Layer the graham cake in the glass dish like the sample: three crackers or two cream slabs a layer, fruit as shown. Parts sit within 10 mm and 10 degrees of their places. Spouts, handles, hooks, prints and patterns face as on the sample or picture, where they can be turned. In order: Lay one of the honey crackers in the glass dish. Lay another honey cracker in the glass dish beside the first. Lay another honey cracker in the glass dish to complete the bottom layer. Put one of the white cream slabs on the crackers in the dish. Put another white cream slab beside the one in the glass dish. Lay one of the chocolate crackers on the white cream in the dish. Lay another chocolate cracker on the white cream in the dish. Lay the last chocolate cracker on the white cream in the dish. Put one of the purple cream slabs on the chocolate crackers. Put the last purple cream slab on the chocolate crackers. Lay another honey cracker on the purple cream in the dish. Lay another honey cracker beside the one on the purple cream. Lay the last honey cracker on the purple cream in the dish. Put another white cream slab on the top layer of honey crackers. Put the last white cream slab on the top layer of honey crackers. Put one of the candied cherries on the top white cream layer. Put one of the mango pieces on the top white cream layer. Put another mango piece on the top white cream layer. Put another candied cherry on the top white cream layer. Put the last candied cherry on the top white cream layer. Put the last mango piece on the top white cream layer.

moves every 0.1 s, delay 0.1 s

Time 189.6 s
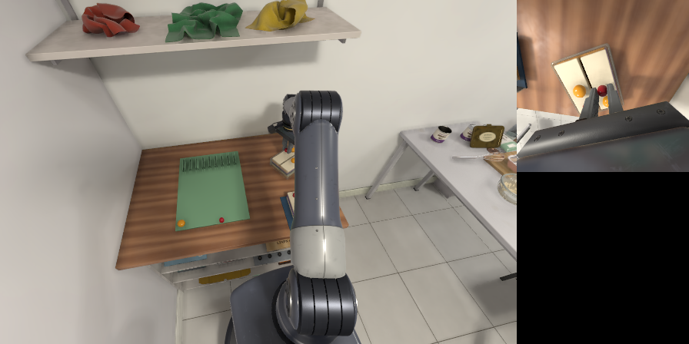C550 R534671421500600500436500577018e533571347 E484550

hold
R500506500
R500513500500499500500
R500514499
R501510499500500500506
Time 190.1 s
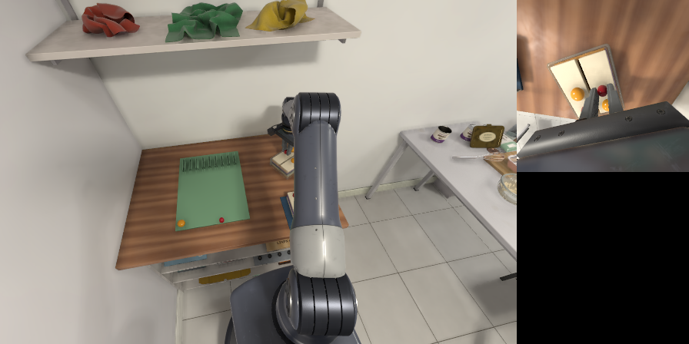C550 R534675421500600500436500576018e533572348 E484550

R501505499
hold
R500499499
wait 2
R499486498
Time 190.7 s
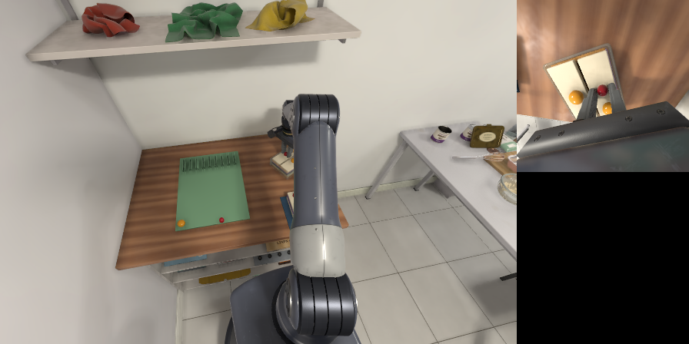C550 R534677421500600500436500577024e533574348 E484550

R496475494500500500503
R484481478
R470494462
R463501454
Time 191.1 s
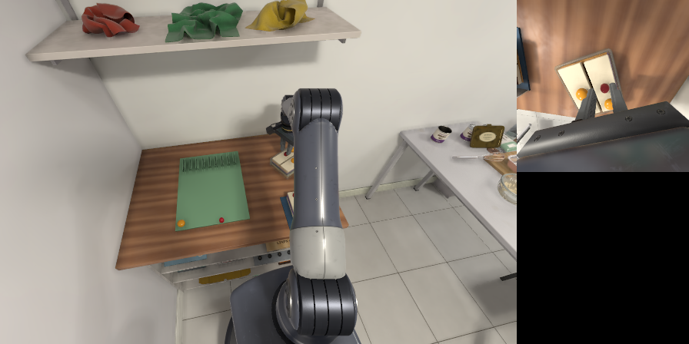C550 R531671417500600500436500577027e532567344 E484550

R461504451
R461505451500500500500
R460505450
R460505450
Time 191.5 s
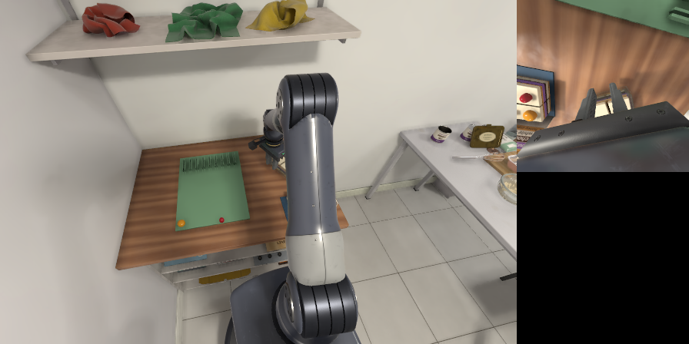C550 R512672393500600500436500577027e521553332 E484550

R461505451
R461505451
R461505450
R461505450
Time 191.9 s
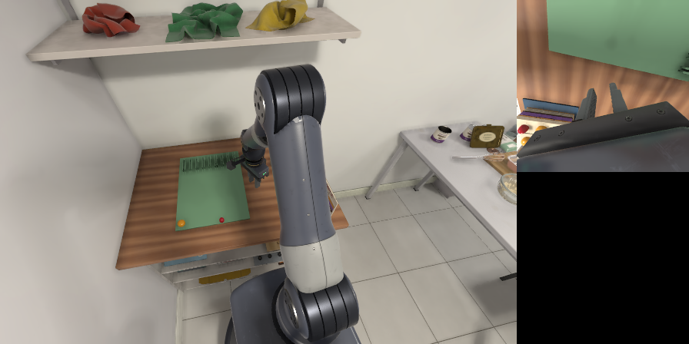C550 R495675372500600501436500577027e511548322 E484550

R460506451
R461508452
R464509454
R472509464
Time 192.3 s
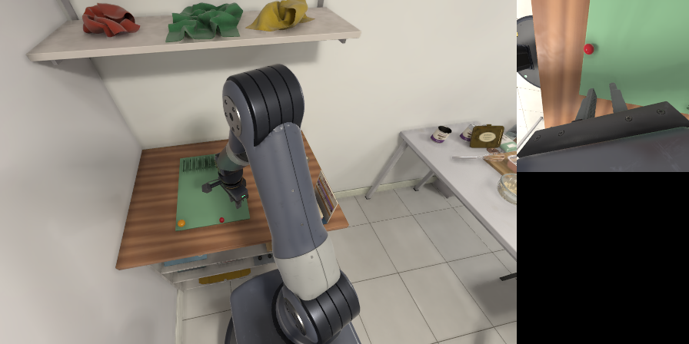C550 R480678353501600501436500577027e503546316 E484550

R480508475
R490505487
hold
hold
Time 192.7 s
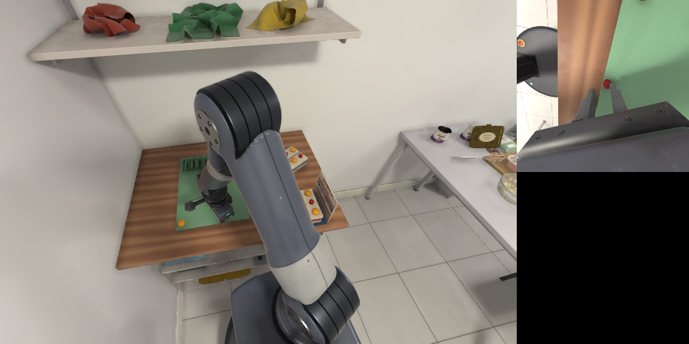C550 R471681342501600501436500577027e496547312 E484550

hold
hold
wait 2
R501500501
hold
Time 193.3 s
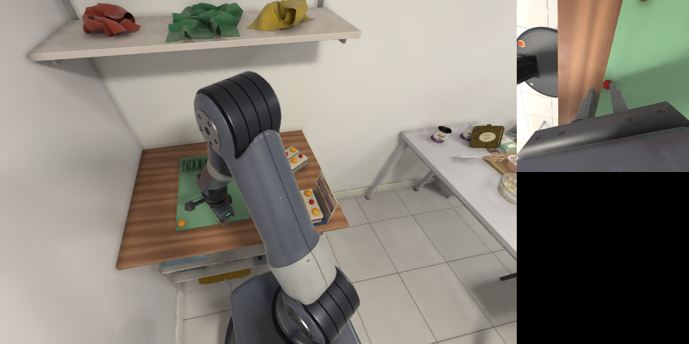C550 R471681342500600500436500577027e496547312 E484550

hold
hold
R499502503
R497504506
R498507505
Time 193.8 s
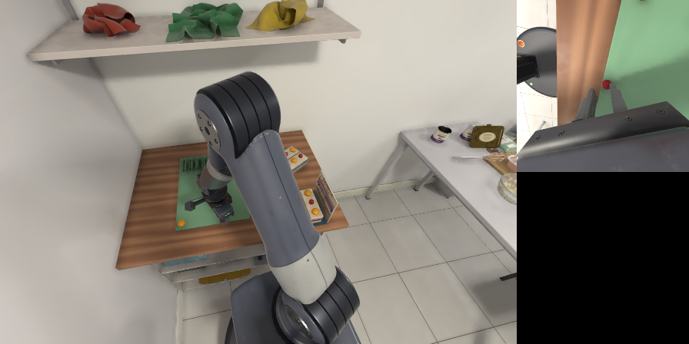C550 R470682343500600500436500577027e495548313 E484550

R500509502
R501511500
R501510499
R501506499
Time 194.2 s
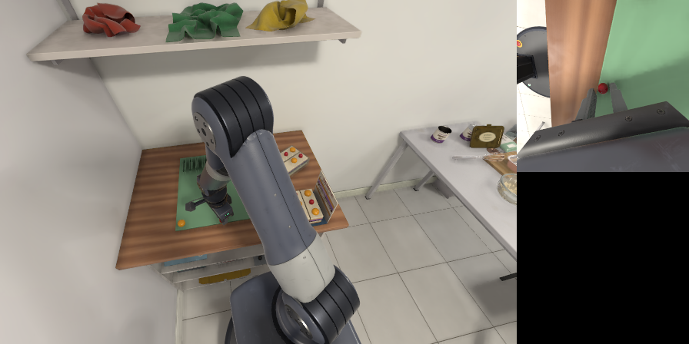C550 R470686344500600500436500577027e494550315 E484550

hold
hold
R500500500500500500497
hold
